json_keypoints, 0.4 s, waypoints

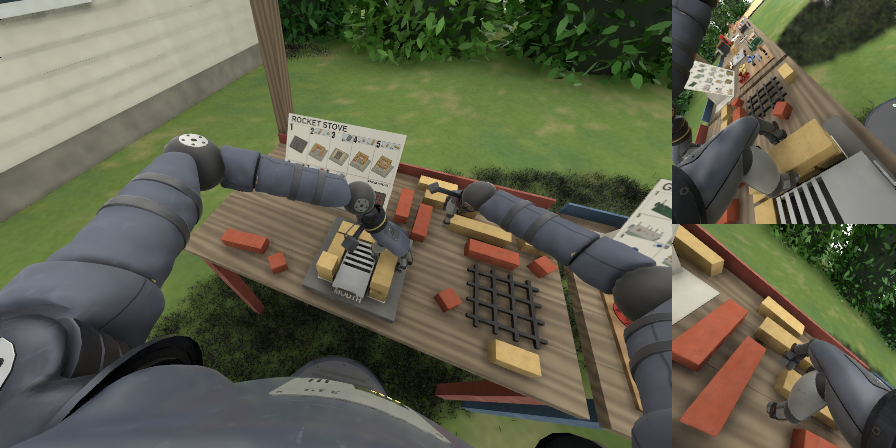R 671 -252 877, -1 0 -100, 98 -20 -1, 57, tips 15 11 124, 24 83 125, 6 83 125, -10 40 66, -21 39 59. L 429 -62 918, 0 1 -100, 18 98 1, 42, tips 15 -19 124, 24 -75 126, 6 -76 125, -10 -42 56, -22 -42 51. Base. Camera 124 15 1466, 59 12 -80, 21 -98 0
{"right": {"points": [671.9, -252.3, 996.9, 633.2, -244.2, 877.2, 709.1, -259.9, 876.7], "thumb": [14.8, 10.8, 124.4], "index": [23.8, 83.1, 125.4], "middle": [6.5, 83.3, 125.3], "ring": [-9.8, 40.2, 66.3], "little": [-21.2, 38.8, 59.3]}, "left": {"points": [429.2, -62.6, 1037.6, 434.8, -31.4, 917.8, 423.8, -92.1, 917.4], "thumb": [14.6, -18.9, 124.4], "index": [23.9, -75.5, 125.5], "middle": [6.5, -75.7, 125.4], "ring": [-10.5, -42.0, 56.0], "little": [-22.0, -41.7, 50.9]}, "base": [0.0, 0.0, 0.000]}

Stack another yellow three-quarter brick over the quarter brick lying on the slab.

{"right": {"points": [671.4, -252.1, 997.1, 632.5, -244.0, 877.3, 708.9, -259.8, 876.9], "thumb": [15.0, 10.5, 124.4], "index": [23.8, 82.9, 125.4], "middle": [6.5, 84.0, 125.0], "ring": [-9.8, 40.3, 66.4], "little": [-20.9, 38.8, 59.3]}, "left": {"points": [428.5, -64.2, 1032.2, 432.6, -40.2, 912.4, 424.7, -86.3, 912.0], "thumb": [18.4, -55.7, 111.9], "index": [21.7, -55.1, 120.6], "middle": [5.7, -56.3, 118.9], "ring": [-10.7, -42.2, 55.8], "little": [-21.3, -40.9, 51.4]}, "base": [0.2, 0.0, 0.000]}
